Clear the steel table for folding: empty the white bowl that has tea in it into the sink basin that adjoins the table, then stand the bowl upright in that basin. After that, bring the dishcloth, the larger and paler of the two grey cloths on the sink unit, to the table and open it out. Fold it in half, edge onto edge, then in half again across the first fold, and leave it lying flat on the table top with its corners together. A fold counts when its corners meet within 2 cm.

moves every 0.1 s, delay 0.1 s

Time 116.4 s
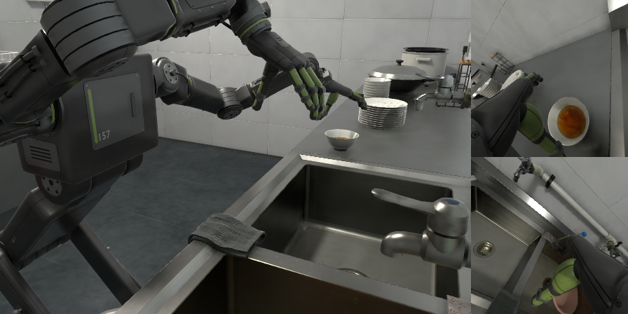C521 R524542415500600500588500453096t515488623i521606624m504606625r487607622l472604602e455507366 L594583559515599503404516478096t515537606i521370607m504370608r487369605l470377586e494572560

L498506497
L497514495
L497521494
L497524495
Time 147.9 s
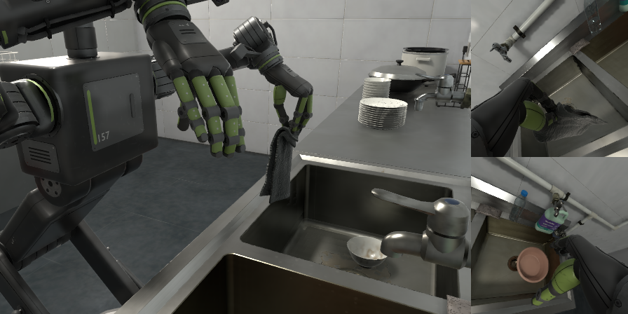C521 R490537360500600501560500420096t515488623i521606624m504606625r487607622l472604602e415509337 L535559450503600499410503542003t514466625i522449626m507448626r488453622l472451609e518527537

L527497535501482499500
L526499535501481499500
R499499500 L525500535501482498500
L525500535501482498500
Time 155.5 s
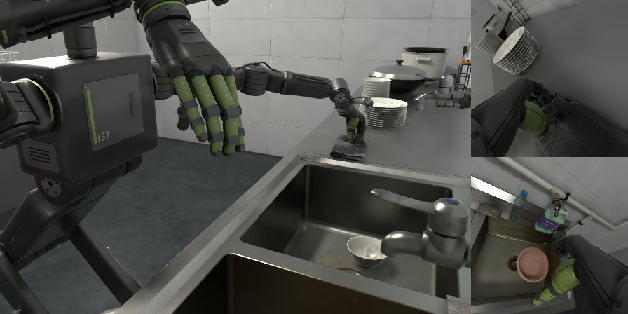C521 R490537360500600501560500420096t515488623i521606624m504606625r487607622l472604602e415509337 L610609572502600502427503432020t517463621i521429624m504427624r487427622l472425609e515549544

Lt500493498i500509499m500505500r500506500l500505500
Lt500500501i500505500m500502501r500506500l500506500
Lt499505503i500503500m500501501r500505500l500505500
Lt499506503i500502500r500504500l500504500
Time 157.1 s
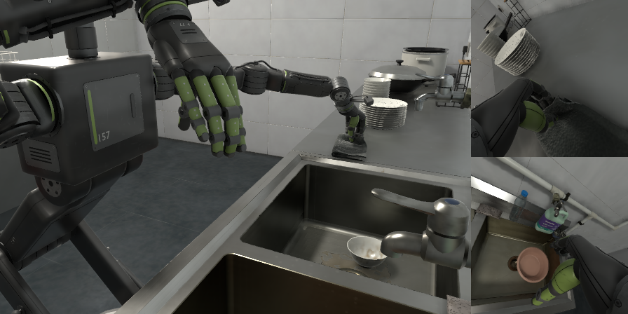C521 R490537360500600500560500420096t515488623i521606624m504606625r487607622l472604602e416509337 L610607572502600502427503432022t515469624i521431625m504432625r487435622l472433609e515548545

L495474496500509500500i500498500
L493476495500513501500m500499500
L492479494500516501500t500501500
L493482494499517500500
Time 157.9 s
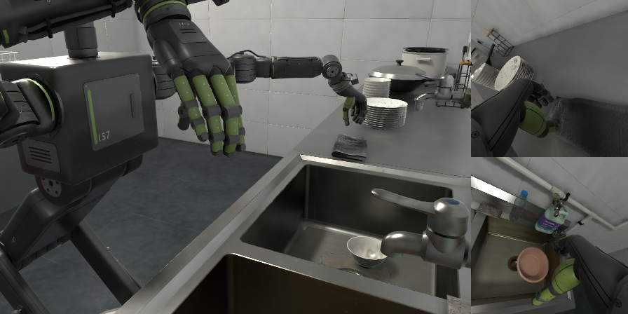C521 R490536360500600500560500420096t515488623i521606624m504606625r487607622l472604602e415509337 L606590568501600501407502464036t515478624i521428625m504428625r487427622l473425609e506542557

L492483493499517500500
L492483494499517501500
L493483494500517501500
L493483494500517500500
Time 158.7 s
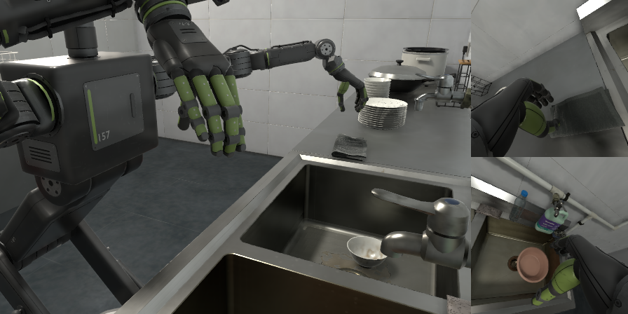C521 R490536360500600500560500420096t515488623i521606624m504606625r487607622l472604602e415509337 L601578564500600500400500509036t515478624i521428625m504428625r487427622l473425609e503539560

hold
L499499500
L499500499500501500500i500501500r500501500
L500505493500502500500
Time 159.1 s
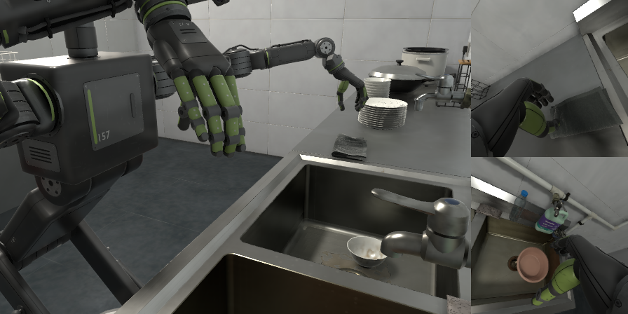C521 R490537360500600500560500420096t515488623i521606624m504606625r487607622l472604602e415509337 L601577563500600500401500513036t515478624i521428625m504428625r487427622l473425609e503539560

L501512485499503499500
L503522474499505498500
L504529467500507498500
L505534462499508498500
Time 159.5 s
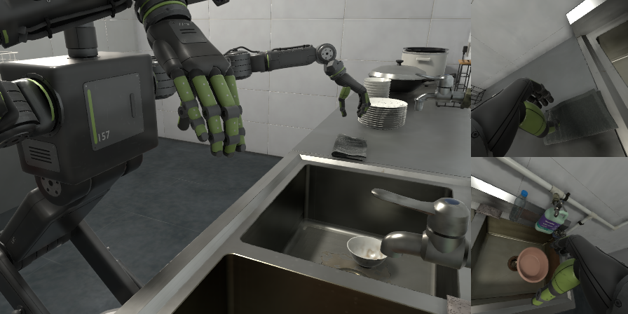C521 R490537360500600500560500420096t515488623i521606624m504606625r487607622l472604602e415509337 L602583557502600499402502517035t515478624i521428625m504428625r487428622l473425609e503541561

L506535461499508497500
L505532465499508497500
L503527471499507498500
L502521481499504498500
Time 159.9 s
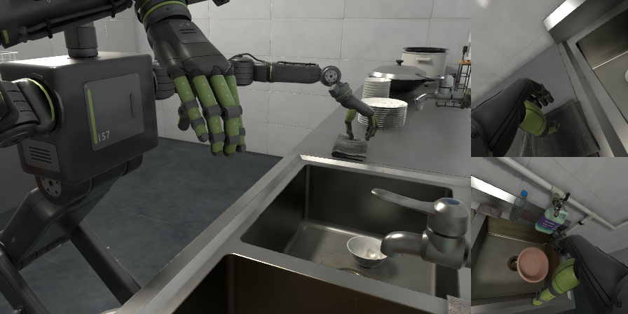C521 R490537360500600501560500420096t515488623i521606624m504606625r487607622l472604602e415509337 L605598541505600499405505529035t515478624i521429625m504428625r487428622l473425609e505545558

L501517489
L499515496
L498513498500501500500
L499507499
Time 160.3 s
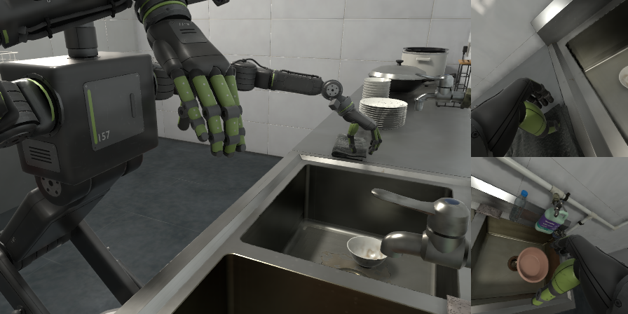C521 R490537360500600500560500420096t515488623i521606624m504606625r487607622l472604602e415509337 L606607536506600498406507533035t515478624i521429625m504428625r487428622l473425609e507548556

hold
Lt500499500
hold
Lt500495500i500505500m500505500r500505500l500504500
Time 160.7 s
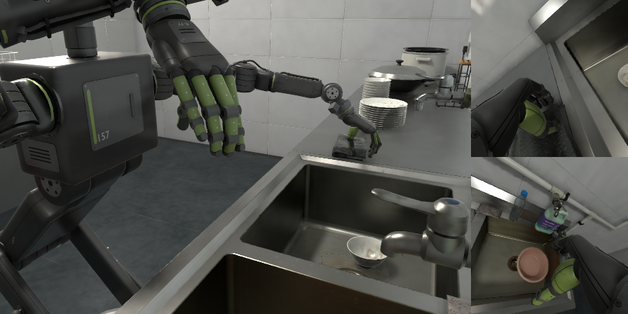C521 R490536360500600500560500420096t515488623i521606624m504606625r487607622l472604602e415509337 L606608536506600497406507533036t515479624i521429625m504428625r487428622l473425609e507549555

L497500501
L496500501i500505500m500505500r500505500l500505500
L495500502t501496500i500505500m500505500r500505500l500505500
L495500501t500496500i500505500m500505500r500505500l500505500
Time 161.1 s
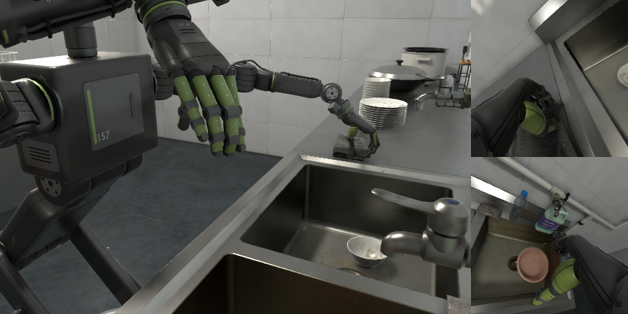C521 R490537360500600500560500420096t515488623i521606624m504606625r487607622l472604602e416509337 L605608536506600497406507533028t515475624i521433625m504432625r487432622l473429609e507549556

L495500501t500497500i500505500m500505500r500505500l500505500
L495500501t500497500i500505500m500505500r500505500l500505500
L495500501t500497500i500505500m500505500r500505500l500505500
L495500501t500498501i500506500m500505500r500505500l500505500
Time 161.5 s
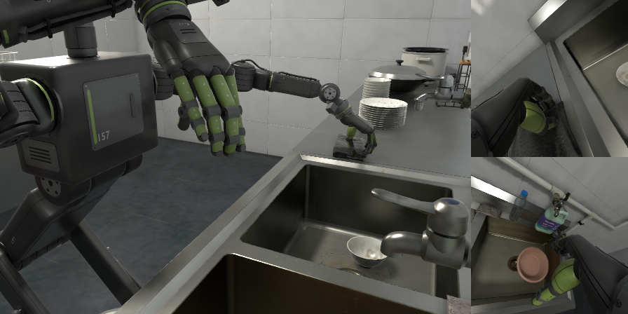C521 R490537360500600500560500420096t515488623i521606624m504606625r487607622l472604602e416509337 L604608536506600497406507534016t515469624i521439626m504438625r487438622l473435609e506549557

L495499502t500498501i500506500m500505500r500505500l500505500
L495499502t500497501i500506500m500505500r500505500l500505500
L495500501t500496500i500507499m500505499r500506500l500505500
L495500501t500495500i500507499m500506500r500506500l500505500
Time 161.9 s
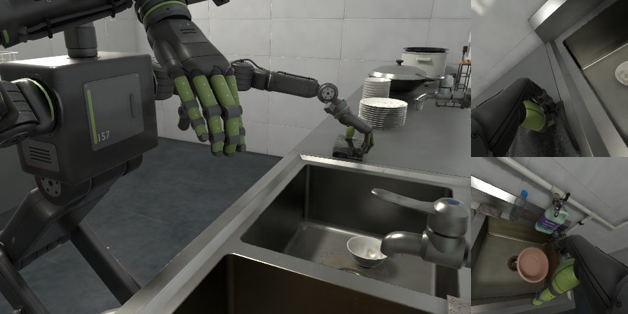C521 R490537360500600500560500420096t515488623i521606624m504606625r487607622l472604602e416509337 L603608537507600497406507533006t515465624i521444626m504444626r487445622l472442609e504548559

Lt500494499i500508498m500506499r500506500l500505500
Lt500494500m500506500r500505500l500505500
Lt500497499i500505498m500503498l500505500
L497500501t502481493i499514495m501507496
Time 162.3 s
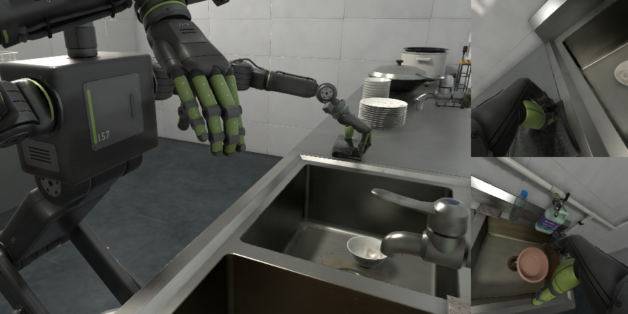C521 R490537360500600500560500420096t515488623i521606624m504606625r487607622l472604602e416509337 L602608537507600497406507533002t515464625i521447627m504447627r487451622l472448609e504548559

L495496502t504465483i497522490m501512493
L492492502t506455474i496528486m501515492
L490487503
L489484503t506457475
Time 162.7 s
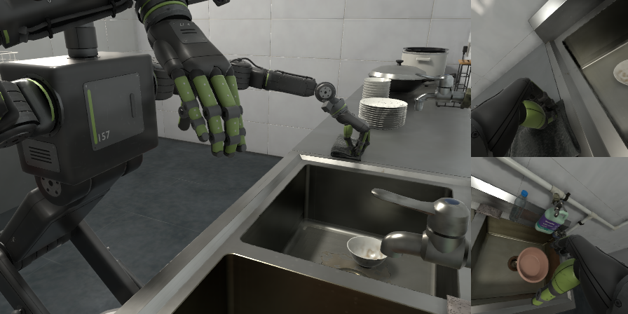C521 R490537360500600500560500420096t515488623i521606624m504606625r487607622l472604602e416509337 L600607538506600498406507533000t515462625i523447626m504449625r487453622l472451609e502547561

L490484502
L492487502
L495493501
hold
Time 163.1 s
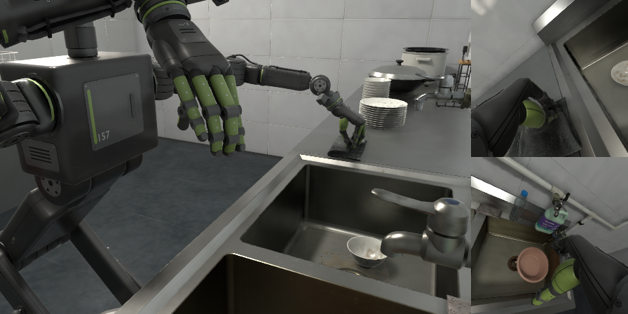C521 R490536360500600500560500420096t515488623i521606624m504606625r487607622l472604602e415509337 L597602539507600497406507533000t516461625i523447626m507449626r487453622l472451609e499545564

hold
hold
L492492502499500498500
L484485505498500495500
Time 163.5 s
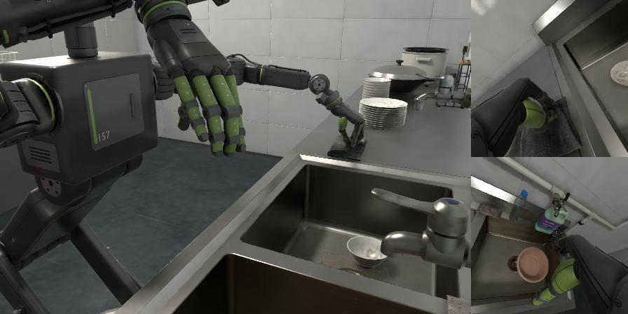C521 R490537360500600500560500420096t515488623i521606624m504606625r487607622l472604602e415509337 L596601539506600497406507533000t516461625i523447626m507449626r487453622l472451609e498545565

L476479509498500493500
L472479511497501492500
L468485512496501491500e459493522
Re501502500 L466495512496501490500e457495520
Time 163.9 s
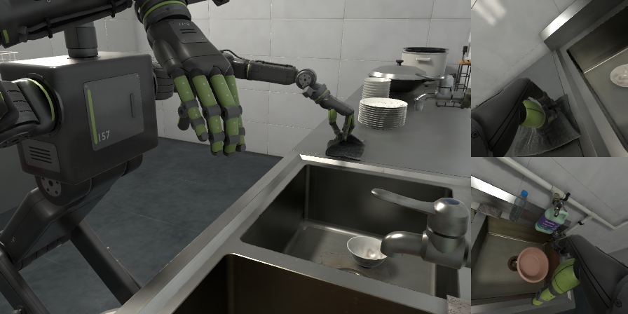C521 R490536360500600500560500420096t515488623i521606624m504606625r487607622l472604602e415509337 L588594543516599494407517534000t516461625i523447627m507449626r487453622l472451609e486542573

L465506512496501490500e460496516
L467511511496501491500e464497512
L470516510497501493500
L474515509497501493500
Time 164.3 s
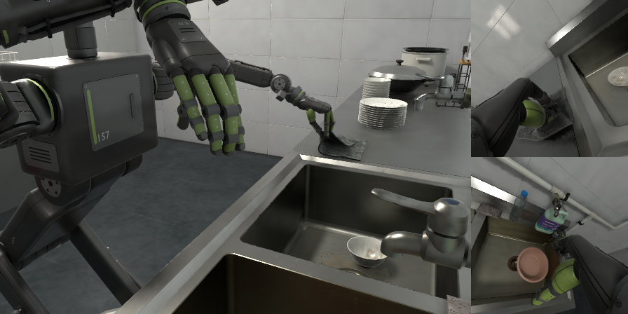C521 R490536360500600500560500420096t515488623i521606624m504606625r487607622l472604602e416510337 L574596548530595489411532533000t516461625i523447627m507449626r487453622l472451609e469540580

L479515508498501495500
L484514505498501496500
L488513503
L491512502500500498500
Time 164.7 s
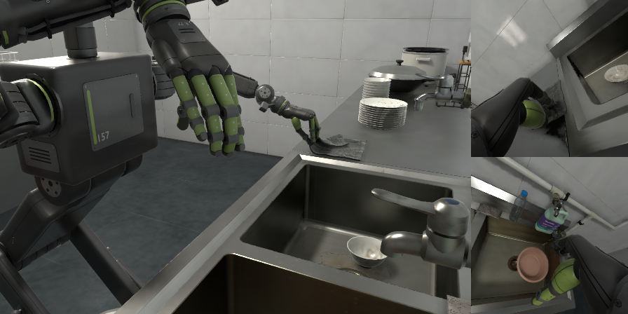C521 R490536360500600500560500420096t515488623i521606624m504606625r487607622l472604602e416510337 L566602551538591485415540533000t516461625i523447627m507449626r487453622l472451609e458545582

L495507501
hold
hold
hold
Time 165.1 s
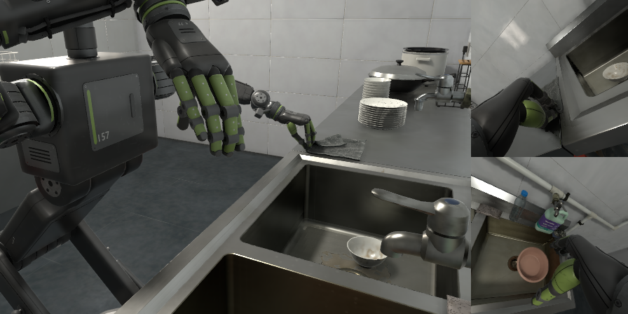C521 R490536360500600500560500420096t515488623i521606624m504606625r487607622l472604602e416510337 L563606552539591485416542533000t516461625i523447627m507449626r487453622l472451609e455548582

hold
hold
hold
hold
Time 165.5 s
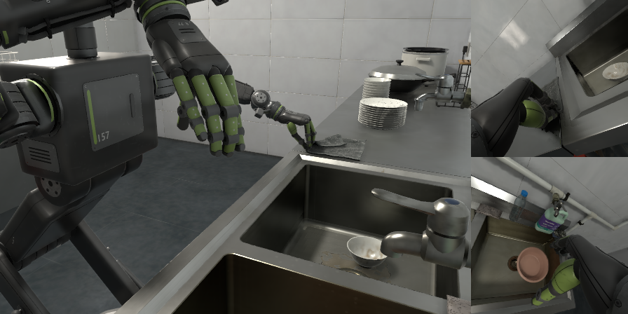C521 R490536360500600500560500420096t515488623i521606624m504606625r487607622l472604602e416510337 L563606552539591485415542533000t516461625i523447627m507449626r487453622l472451609e455548582

Lt504463479i496525488m498512493r500498500l500498500
Lt501482491i498509495m497501497r499489501l499493501
Lt499507499i499490500m496486500r499480500l499482501
Lt498516500i499484499m496481500r499479500l500481500
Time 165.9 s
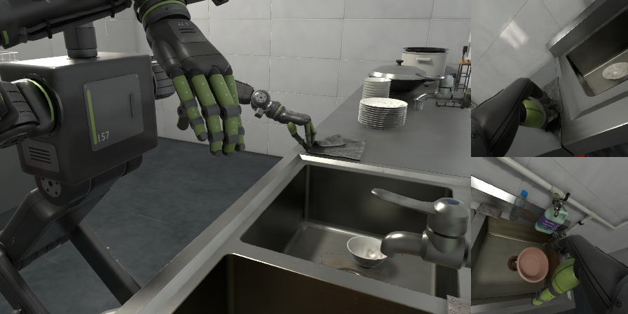C521 R490536360500600500560500420096t515488623i521606624m504606625r487607622l472604602e416510337 L563606552539591485415542533000t517461624i523446627m509449626r487452622l472450609e455548582

Lt499520501i498483499m498483500r501486499
L500499499i499488499r501493499
Lt500505500i499496499m500497499l501495499
Li500501500
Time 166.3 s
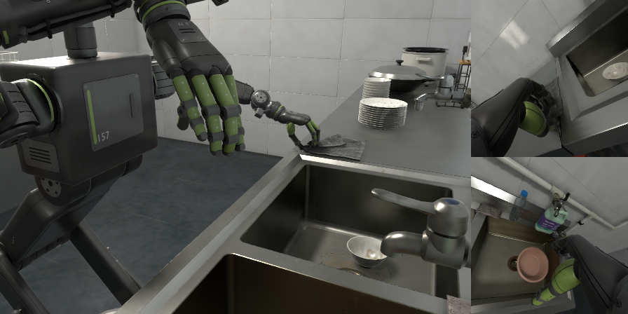C521 R490536360500600500560500420096t515488623i521606624m504606625r487607622l472604602e416510337 L563606552539591485415542533033t515477624i521429626m504429625r487430622l472431610e455548582

Lt500498500m500501500
Ll500499500
hold
hold
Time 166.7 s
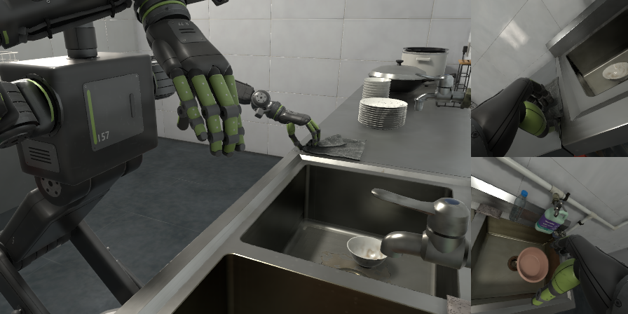C521 R490536360500600500560500420096t515488623i521606624m504606625r487607622l472604602e416510337 L563606552539591485415542533033t515477624i521430625m504429625r487429621l473427609e456548582

hold
hold
hold
hold
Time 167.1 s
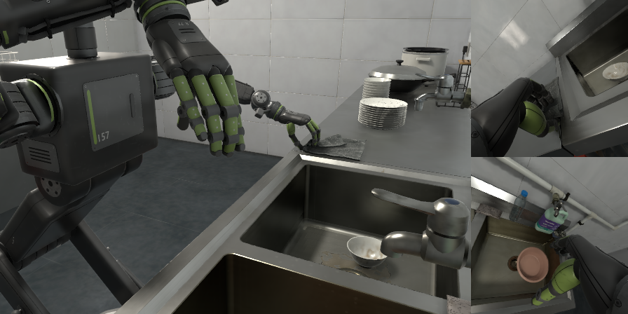C521 R490536360500600500560500420096t515488623i521606624m504606625r487607622l472604602e416510337 L563606552539591485415542533032t515477624i521430626m504430625r487429621l473427609e456548582

hold
hold
L498491500502500505500t500502500i500498500m500498500r500498500l500498500e502487501
L497484501504500511500e509473501
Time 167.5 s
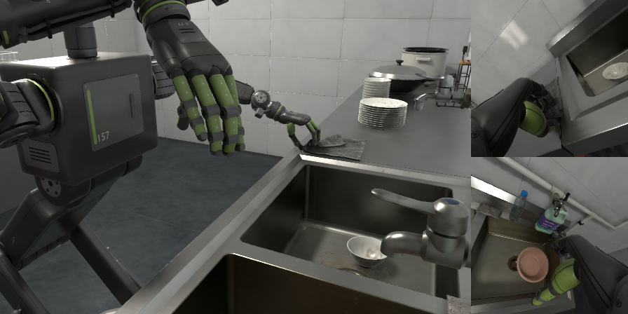C521 R490536360500600500560500420096t515488623i521606624m504606625r487607622l472604602e416510337 L563606552539591485415542533032t515477624i521430626m504430625r487429621l473427609e456548582

Re500497500 L501479501505500514500e516470498
L509476504505499514500
L524475507505499513500
L537473511504498510500
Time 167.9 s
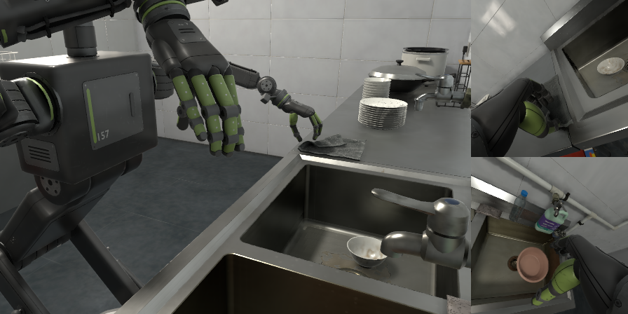C521 R490537360500600500560500420096t515488623i521606624m504606625r487607622l472604602e415509337 L564598554522597491409523535036t515479624i521428626m504428625r487427621l473425609e461538582

L544474513503497508500
L546473513504497507500
L544473512504498507500
L540475511503498506500
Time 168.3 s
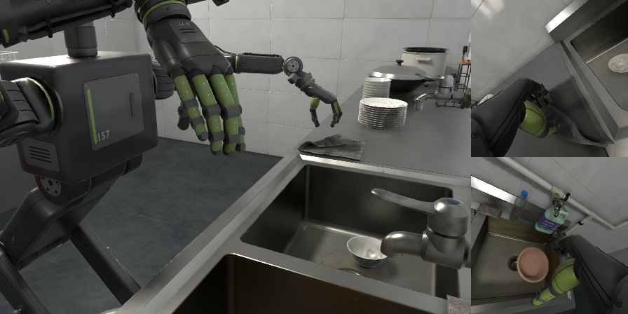C521 R490536360500600500560500420096t515488623i521606624m504606625r487607622l472604602e416509337 L581588559508600496406509532036t515479624i521428626m504428625r487427621l472425609e481540576

L531481509502498505500
L520487506502499503500
L509492503502499501500
hold
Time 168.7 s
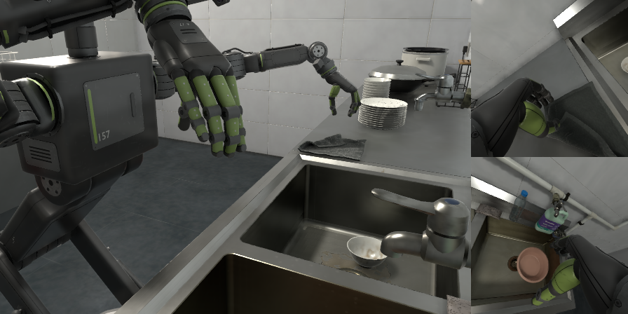C521 R490537360500600500560500420096t515488623i521606624m504606625r487607622l472604602e415509336 L595580563500600499405500530036t515479624i521428626m504428625r487427621l472425609e499542564

hold
hold
L499499500
hold
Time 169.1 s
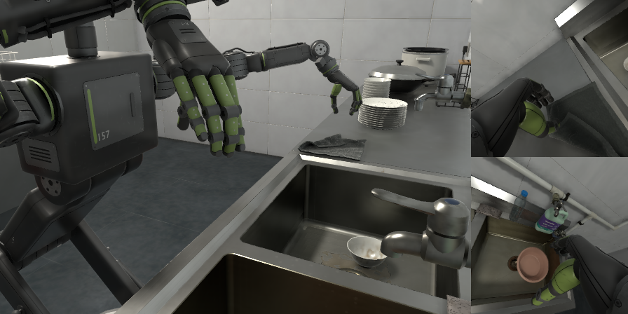C521 R490536360500600500560500420096t515488623i521606624m504606625r487607622l472604602e415509336 L595580563500600500405500530036t515479624i521428626m504428625r487427621l472425609e500541563

hold
L499497499501501499500
L500494498501502499500
L502492497502503498500
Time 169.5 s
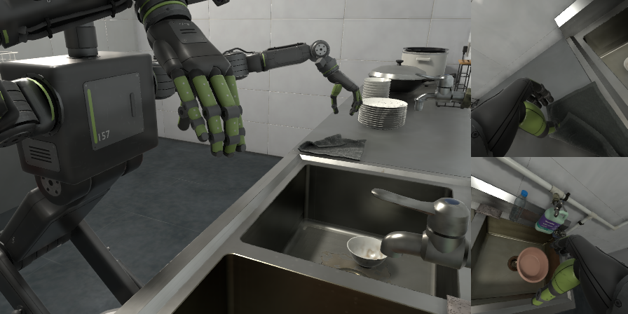C521 R490537360500600500560500420096t515488623i521606624m504606625r487607622l472604602e415509336 L596580563500600500405500530036t515479624i521428626m504428625r487427621l472425609e500541563

L504490496502504497500e505502497
L505489495503505497500e506504495
Re501501500 L505488495503505497500e507504494
Re502499500 L505486495504506496500e507504493
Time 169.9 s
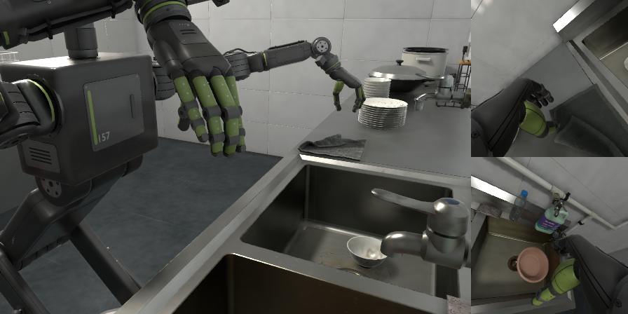C521 R490537360500600500560500420096t515488623i521606624m504606625r487607622l472604602e415510337 L598576562504600503407502536036t515479624i521428626m504428625r487427621l472425609e502542562

L505487495504507496500e506504492
L505489496504507496500e508505491
L505490496503507496500e508505491
L503492498503506496500e507508492
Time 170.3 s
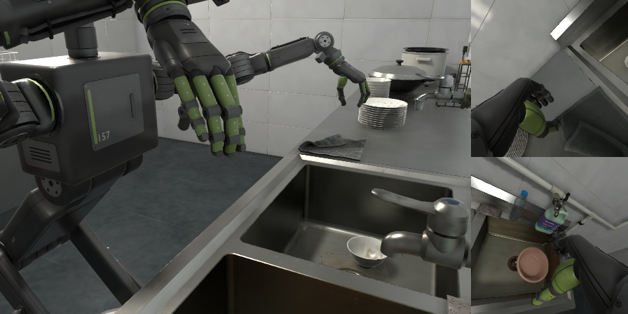C521 R490537360500600500560500420096t515488623i521606624m504606625r487607622l472604602e416510336 L601571560510599508411505545036t515479624i521428626m504428625r487427621l472425609e505544559

L502494499503506497500e508508491
L501498500503507497500e507510491
L500501500502507498500e507510490
L499505502501506499500e505510490
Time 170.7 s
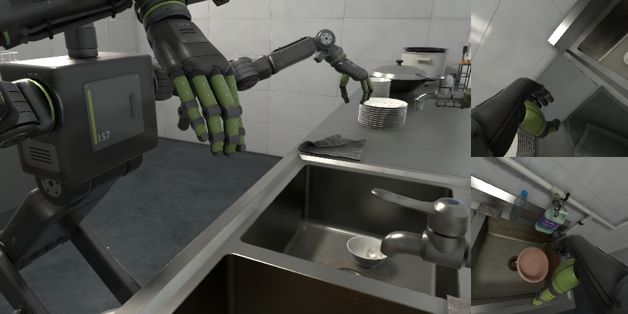C521 R490537360500600500560500420096t515488623i521606624m504606625r487607622l472604602e416510336 L603570560516598511416507554036t515479624i521428626m504428625r487427621l472425609e508547555

L498509503501505499500e505511492
L496512504500505500500e504512492
Re499497501 L494515504499504501500e504513492
L493516504499504501500e502512493
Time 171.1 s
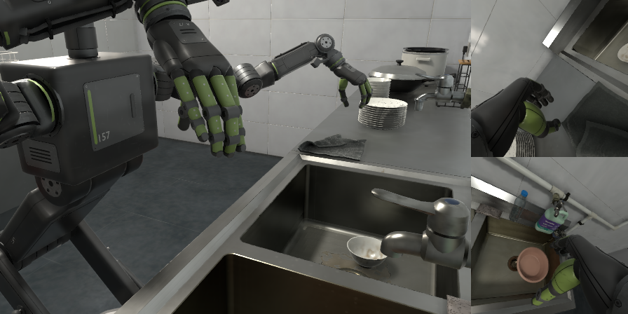C521 R490537360500600500560500420096t515488623i521606624m504606625r487607622l472604602e416510337 L602574561517598510421508561036t515479624i521428626m504428625r487427621l472425609e510552552

L492518504499504501500e502512494
L492519503499503502500e501512494
L492518503499503502500e501510494
L492516502499503502500e501508495
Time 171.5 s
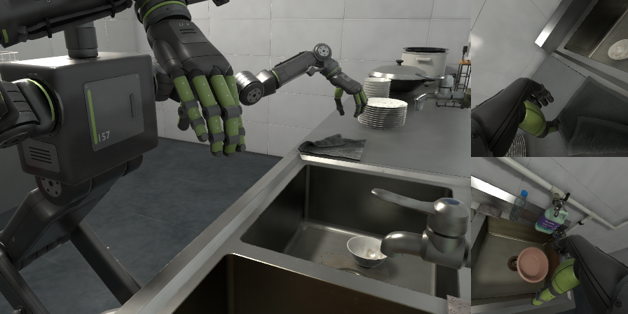C521 R490537360500600500560500420096t515488623i521606624m504606625r487607622l472604602e415509337 L600583563516598508424507565036t515479624i521428626m504428625r487427621l472425609e511558549

L492514502498502501500e500508497
L493512501499502501500e500507498
L495508501499501501500e500503499
L496504500e500503499
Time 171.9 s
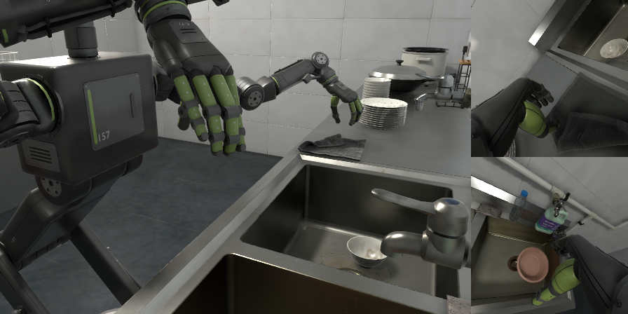C521 R490536360500600500560500420096t515488623i521606624m504606625r487607622l472604602e415509337 L597589564514599505426507567036t515479624i521428626m504428625r487427621l472425609e511561548

L498501499500500500500
hold
hold
L498498500
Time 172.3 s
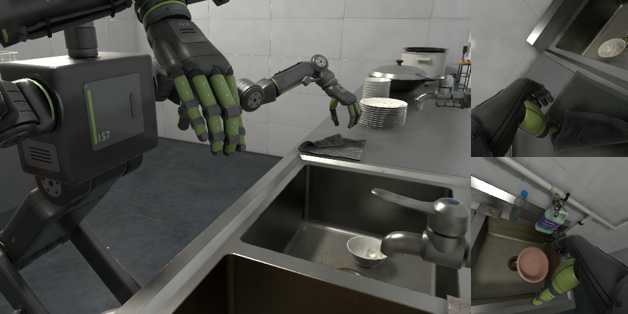C521 R490536360500600500560500420096t515488623i521606624m504606625r487607622l472604602e415509337 L596591564513599504427507568036t515479624i521428626m504428625r487427621l472425609e511562547

hold
L498504500
L499512500
L499520499
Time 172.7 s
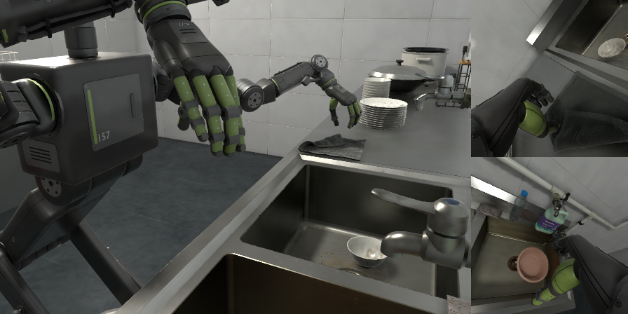C521 R490537360500600500560500420096t515488623i521606624m504606625r487607622l472604602e415509337 L596592564513599504427507568036t515479624i521428626m504428625r487427621l472425609e510563547

L498525499
L498523499
L498518500
L499515500
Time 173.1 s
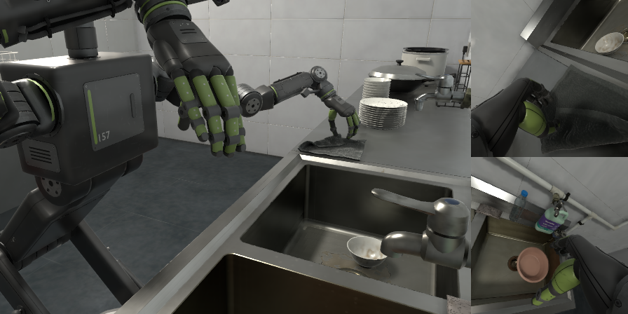C521 R490537360500600500560500420096t515488623i521606624m504606625r487607622l472604602e415509337 L596602564513599504427507568036t515479624i521428626m504428625r487427621l472425609e509567547

L499514499
L499508499
L498502500
L498499500
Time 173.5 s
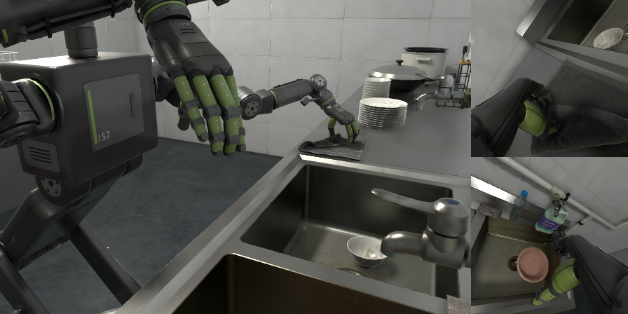C521 R490537360500600500560500420096t515488623i521606624m504606625r487607622l472604602e415509337 L596608564513599504427507568036t515479624i521428626m504428625r487427621l472425609e509568546

hold
Lt500498500i500503500m500502500r500502500l500503500
L498499500t500495500i500506500m500505500r500505500l500505500
L497499501l500505500
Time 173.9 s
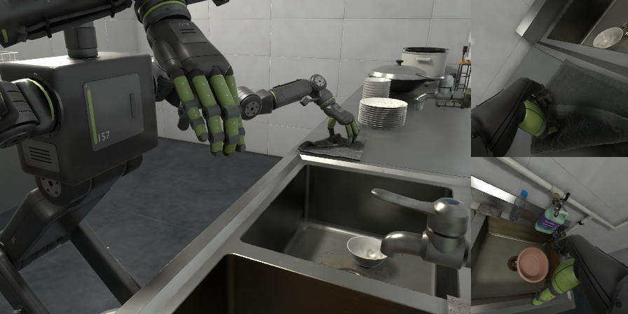C521 R490537360500600500560500420096t515488623i521606624m504606625r487607622l472604602e415509337 L596608564513599504427507568035t515478624i521428626m504428625r487427621l472425609e509569546

L497499502t501496500i500506500m500505500r500505500l500505500
L496499502t501496500i500506500m500505500r500504500l500505500
L496499502i500506500r500504500l500505500
L496499502t500497500i500506500m500505500r500504500l500505500
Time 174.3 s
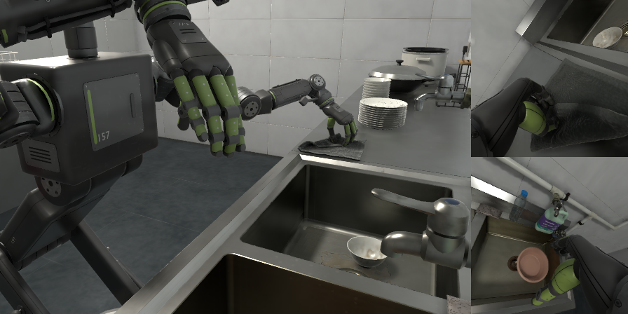C521 R490537360500600500560500420096t515488623i521606624m504606625r487607622l472604602e415509337 L595608565513599504427507568023t515473624i521436626m504434625r487433621l472432609e508569547

L496498502t500497500i500506499m500505500r500504500l500505500
L496498502t500497500i500506499r500504500l500505500
L496499502t500497500i500506500m500505500r500505500l500505500
L496499502t500497500m500505500r500505500l500505500
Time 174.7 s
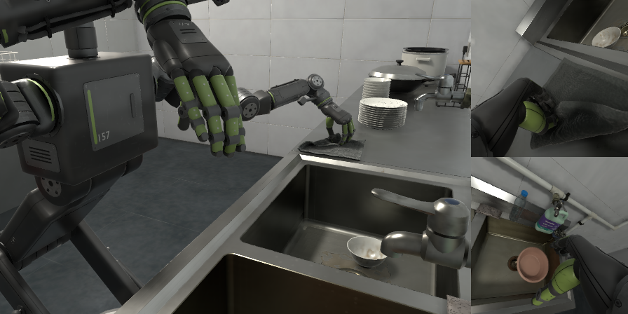C521 R490537360500600500560500420096t515488623i521606624m504606625r487607622l472604602e415509337 L594608566513599504427507568012t515469624i521443625m504440625r487438621l472438609e507570548

L496499502t500497500i500505500m500505500r500505500l500505500
L497499502t500497500i500506499m500505500r500505500l500505500
L497499501t500496500i500506499m500505500r500505500l500505500
Lt500496500i500506499m500505500r500505500l501505500
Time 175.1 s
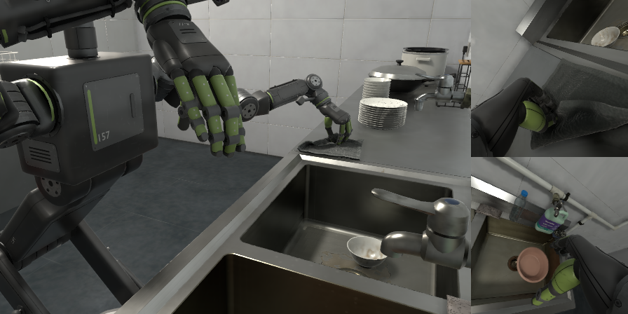C521 R490537360500600500560500420096t515488623i521606624m504606625r487607622l472604602e415509337 L593608567513599504427507568005t515466624i521447626m504445625r487444621l472444609e506571548

Lt500495500m500505500r500505500l501505500
Lt501494500m500505500r500505500
L498496501t501493500r500504500
L496492504t501493498i500504499m500502499
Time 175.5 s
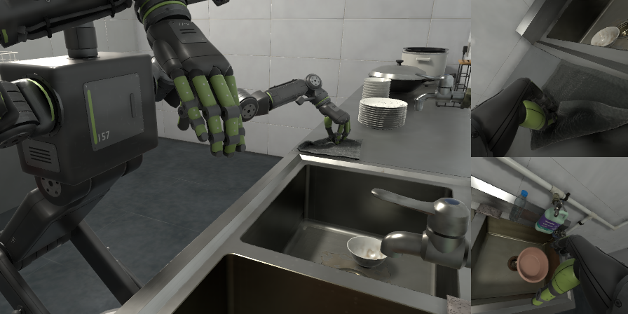C521 R490537360500600500560500420096t515488623i521606624m504606625r487607622l472604602e415509337 L593608567513599504427507568000t514465625i521450625m504450626r487450622l473450609e506571549

L494487507t503476491i498513495m501507496
L493484509t505462480i497519490m501512493
L494484508t507458475i497523487m502514492
L494487506t507459475
